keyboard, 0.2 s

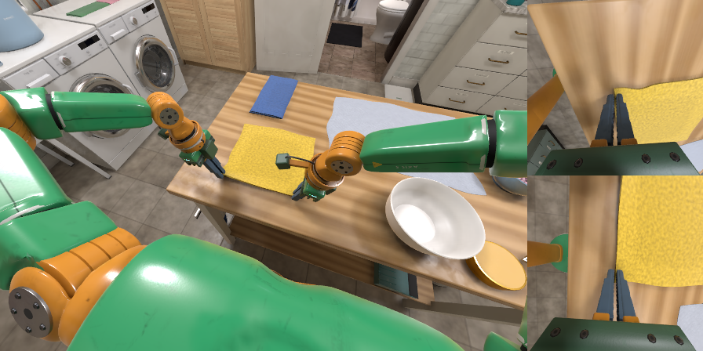R 89 438 209, -16 97 16, 32 -10 94, 4. L -126 439 280, 24 97 3, 31 -10 95, 4. Camera 464, 0 85 52, 100 0 0

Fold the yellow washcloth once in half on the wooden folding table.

R> d1 r21 w1 x4 L> r21 w2 x4
